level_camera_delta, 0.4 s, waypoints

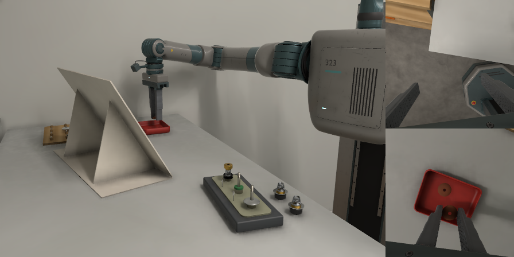R -145 310 1342, 0 100 0, -55 0 84, 31. L 402 163 468, 0 100 0, -62 0 79, 128. Base. Camera 361, 0 26 97, 100 1 0

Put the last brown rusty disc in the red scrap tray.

R503534501500500500470 L500500500500500500500 B500500500
